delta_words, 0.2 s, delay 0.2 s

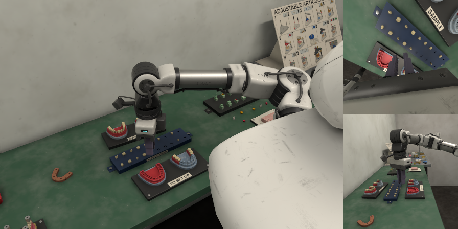R -67 626 688, 0 100 0, 12 0 99, 16. Base. Camera 689, -1 60 80, 100 1 0

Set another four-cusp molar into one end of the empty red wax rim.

R left 32 down 2 near 2 ccw 18
